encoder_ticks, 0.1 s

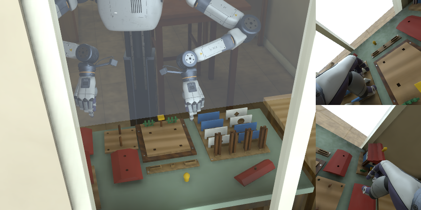R joints 68 38 -87 111 34 -77 78, 548 -107 200, 0 0 -100, 100 0 0, 11, tips 15 28 125, 15 65 125, 6 43 74, -10 40 66, -21 39 59. L joints 29 61 -61 123 18 -74 79, 448 267 119, -3 0 -100, -97 -25 3, 30, tips 15 -15 124, 15 -78 125, 6 -44 74, -10 -40 66, -22 -39 59. Torso joints 831. Base. Camera 1729 257 1066, -81 -8 -57, -6 100 -4
2824,2486,1063,3309,2439,1174,2935,11,15,28,125,15,65,125,6,43,74,-10,40,66,-21,39,59,2373,2737,1358,3452,2252,1201,2949,30,15,-15,124,15,-78,125,6,-44,74,-10,-40,66,-22,-39,59,831,0,0,2048

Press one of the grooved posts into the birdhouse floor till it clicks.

2824,2486,1063,3309,2439,1174,2935,11,15,28,125,15,65,125,6,43,73,-10,40,66,-21,39,59,2410,2759,1393,3381,2323,1253,2898,30,16,-16,124,15,-78,125,6,-44,74,-10,-40,67,-21,-39,59,831,0,0,2048
